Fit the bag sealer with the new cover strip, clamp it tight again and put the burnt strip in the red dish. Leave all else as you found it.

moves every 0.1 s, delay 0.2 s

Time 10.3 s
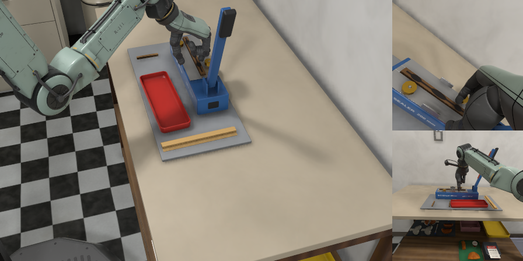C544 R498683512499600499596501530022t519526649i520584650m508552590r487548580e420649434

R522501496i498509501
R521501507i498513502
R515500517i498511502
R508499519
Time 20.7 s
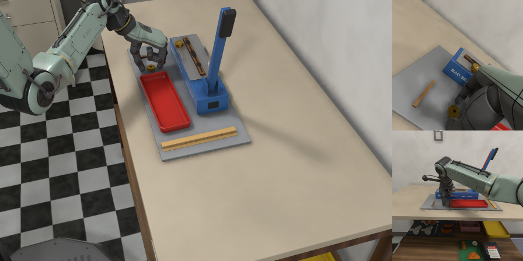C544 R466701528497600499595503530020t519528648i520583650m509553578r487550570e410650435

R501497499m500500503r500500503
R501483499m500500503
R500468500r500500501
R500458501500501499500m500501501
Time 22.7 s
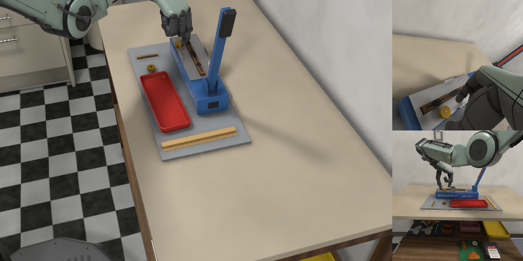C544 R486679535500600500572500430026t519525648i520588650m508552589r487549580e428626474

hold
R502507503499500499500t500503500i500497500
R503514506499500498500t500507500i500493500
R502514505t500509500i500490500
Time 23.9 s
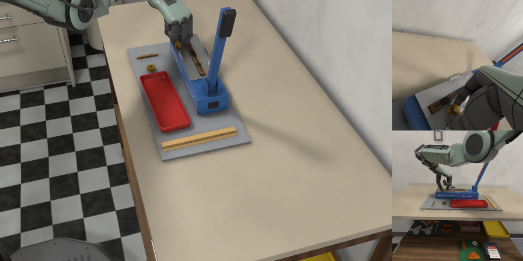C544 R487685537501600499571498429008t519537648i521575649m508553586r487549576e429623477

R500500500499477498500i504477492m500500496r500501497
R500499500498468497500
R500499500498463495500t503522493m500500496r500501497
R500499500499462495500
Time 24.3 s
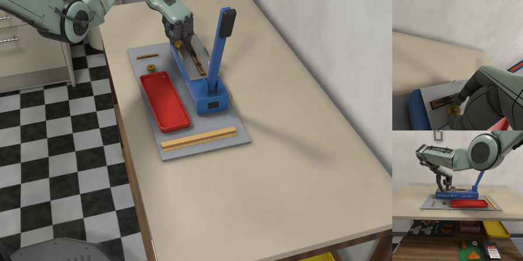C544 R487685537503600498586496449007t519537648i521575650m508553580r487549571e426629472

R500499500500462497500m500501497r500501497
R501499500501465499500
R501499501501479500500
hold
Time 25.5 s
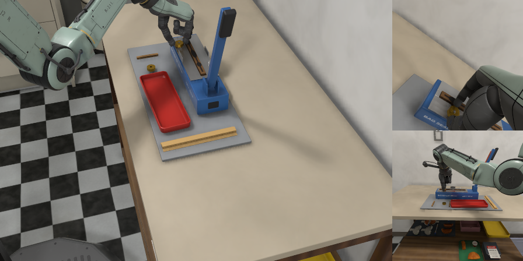C544 R487684538505600501598495521011t520535649i521576650m508554576r487550568e420644449

R468503502t500495500i499502499m500500501r500500501
R473504495t500493500i499501498m500499506r500499506
R489503487t500494500m500498509r500499506
R506500483i500504500m500499509r500499507
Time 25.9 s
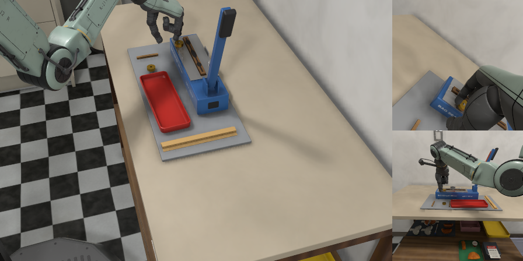C544 R476683539499600499596501530017t520531648i520581650m508554577r487550568e418645449

R515501482500500501500m500500503r500499506
R519501485m500500503r500499505
R523502492i498507502m500500503
R522502502i497512503
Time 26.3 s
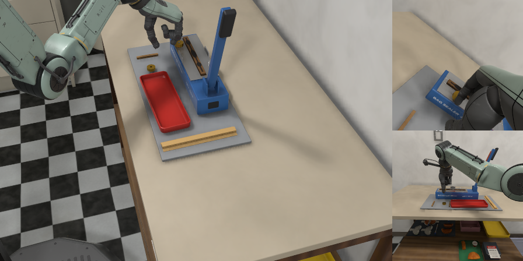C544 R478683533498600500595502530019t520527648i522578648m508552586r487548578e417647444

R510503512i497514503m499501502r500500501
R496502518i498509501
R485500518i500499499
R480499515
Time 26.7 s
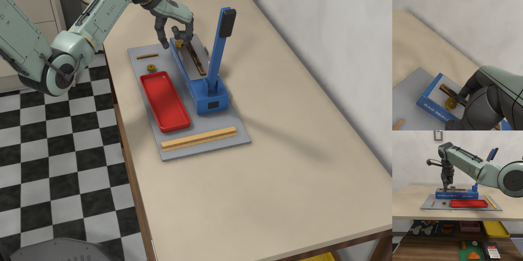C544 R485684534498600499596502529024t520527648i519588651m508552589r487548580e420645446

R478500507i501491499
R479502497i501488499
R490502487i501489499
R504500482
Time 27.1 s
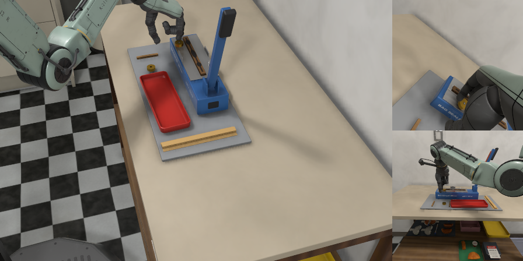C544 R477683539499600500596501530026t520526648i519591650m508553589r487548580e418645449

R515500483i499500500
R520500486i499503501
R522501493i498508501
R522502502i498513502
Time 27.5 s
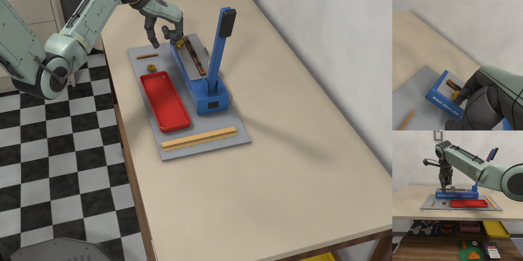C544 R479683533498600500595502530019t520526648i521577648m508553589r487548580e417647444

R510502512i498513502
R496502518i498510501
R485500518i499500500
R480499515i501496500
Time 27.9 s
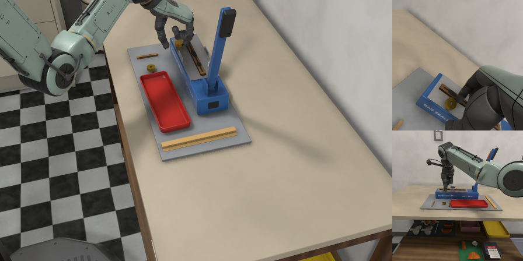C544 R485683533498600500596502529024t520527648i519587650m508553590r487548580e420645446

R478500506i501491499
R479501496i501489499
R491501487i501490499
R505500483i500495500
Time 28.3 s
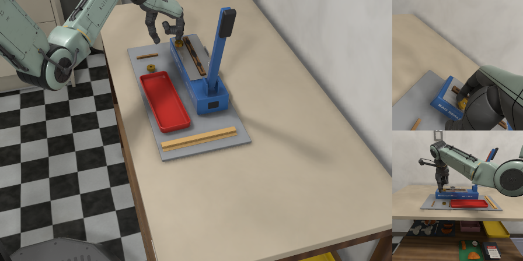C544 R476683539499600500596501529026t520526648i520590650m508553589r487548580e418645449

R515500483i499500500
R520501485i499504500
R522502493i498508501
R523502502i498513502
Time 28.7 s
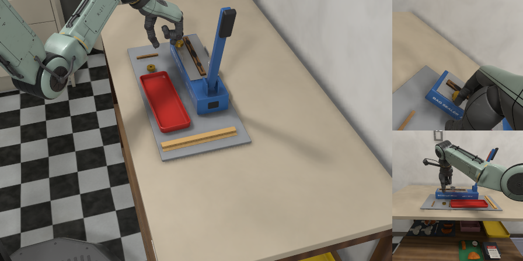C544 R479683533498600500595502530019t520526648i521577648m508553589r487548580e417647444

R517501514i498514502
R510501521i498511502
R504499514i500500501
R500498504i500496500
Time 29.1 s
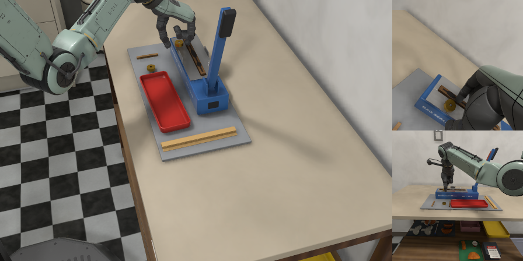C544 R487683535498600499596502529025t520527648i519589650m508553589r487548580e421645447

hold
Ri500497499
R498500501
R484500505
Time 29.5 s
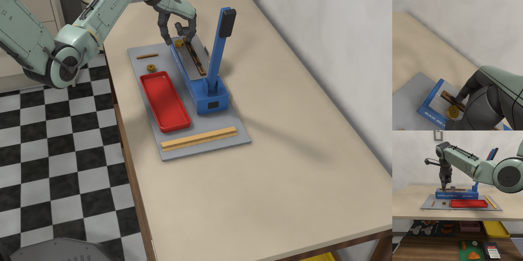C544 R487683537498600499596502529024t520526648i519587650m508553589r487548580e422643450

R470500507
R469500502
R476501494i500497500
R491502487i500495499
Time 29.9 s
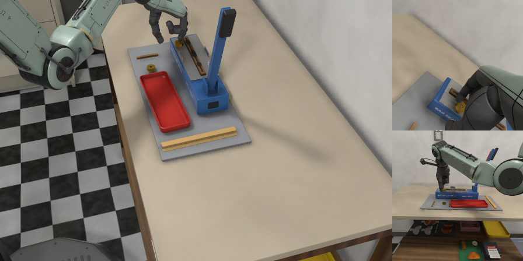C544 R479682540499600500596501529025t520526648i520590650m508553589r487548580e419644450

R506500484i500498500
R515501483
R519500485
R522501492i498506501
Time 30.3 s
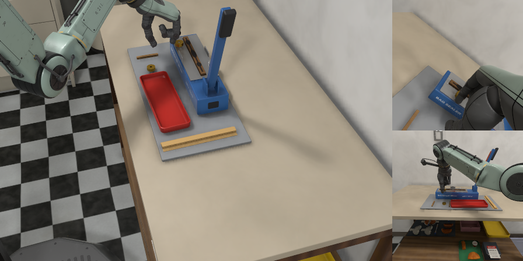C544 R476683534498600500596502530022t520526648i521583649m508553589r487548580e416646445

R522502502i498510501
R511502512i498510501
R496501518i499508501
R485500518i500500501
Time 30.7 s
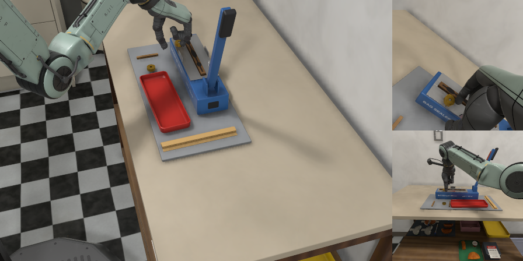C544 R485683532498600500596502529023t520527648i520585650m508553589r487548580e419646445

R480499514
R477500505i501491499
R479502496i501488498
R491502487i501488498
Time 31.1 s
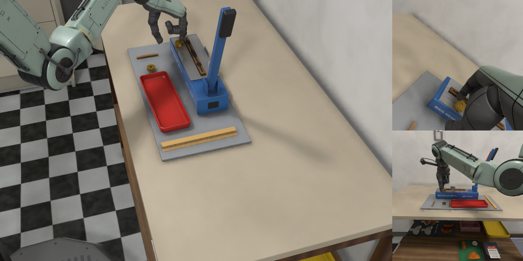C544 R479682539499600500596501529028t520527648i519594651m508553589r487548580e419644449

R505500483i500494499
R514500483i499500500
R519500486i499502500
R522501493i499506501
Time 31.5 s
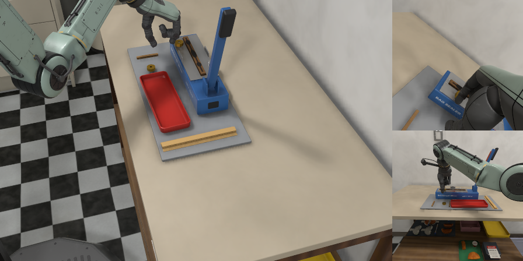C544 R476683535499600500596502529022t520526648i520583649m508553589r487548580e416646445

R521501502i498510502
R509501512i499510502
R495501517i499505501
R485500517i500499500
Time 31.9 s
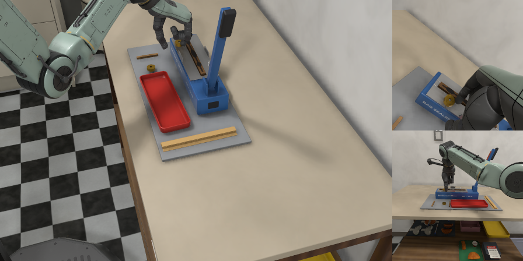C544 R485682532498600500596502529023t520527648i520586650m508553589r487548580e419646445

R480500515
R477501507i501491499
R478502497i501489499
R490502487i501489499
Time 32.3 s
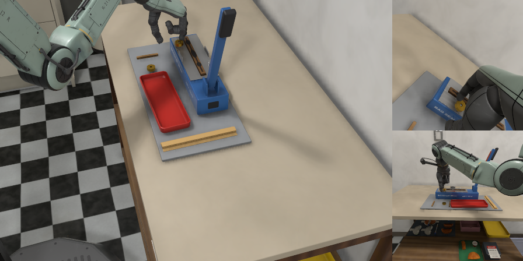C544 R479682539499600500596501529027t520527648i519593651m508553589r487548580e419644449

R505500482i500495499
R515500482i500501500
R519500486i499502500
R521501494i499506501
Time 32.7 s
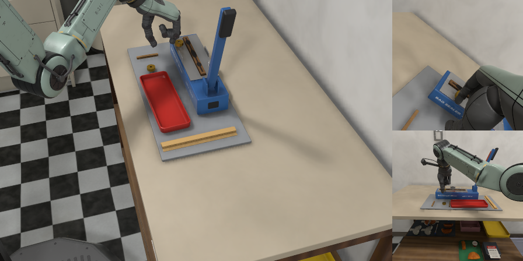C544 R477682534498600500596502529021t520526648i521582649m508553589r487548580e416646445

R522502503i498510502
R516501514i499507501
R509498519
R503498513i500499500
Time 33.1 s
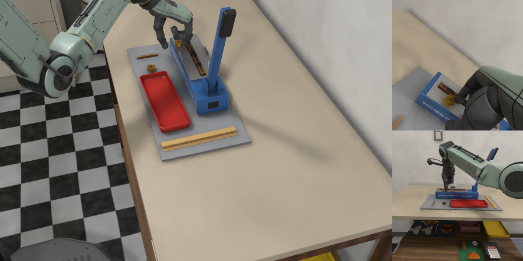C544 R485683533498600500596502529023t520527648i520586650m508553589r487548580e420646445

hold
hold
hold
R501503500501500498500t500501500i500498500
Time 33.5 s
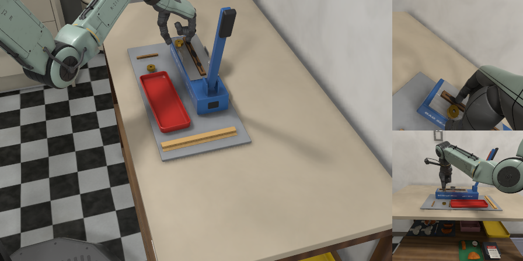C544 R487682537498600499596502529024t520527648i520587650m508553589r487548580e422643450

R501506500501500496500t500505500i500494500
R501505499501500497500t500508500i501491500
Rt500510500i501494500
Rt500503500i501494500
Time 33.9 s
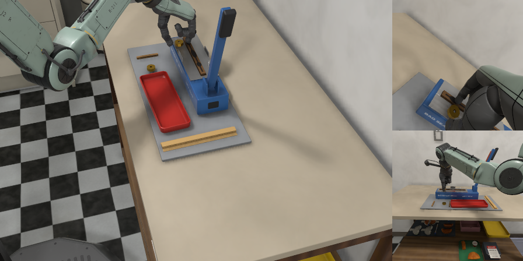C544 R487684537502600500596498529019t520530648i520583650m508553589r487548580e421644449

R500500500500499500500t500499500i500498500
R500500500500496500500t500503499i500495499m500500499r500500499
R500501500500491500500t501508498i501491497m500500496r500500496
R500500500500481500500t501513497i502487496
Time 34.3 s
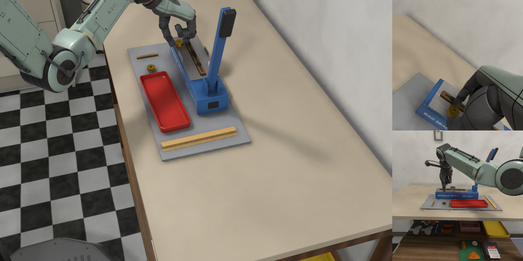C544 R487684537502600501595498531012t520533649i521577651m508553589r487548580e421645448

R500500500500472500500m500500496r500500496
R501500500500469500500t502513497i502488497m500500496r500500497
R500499500500468500500r500500497
R500499501501470500500m500500496r500500497
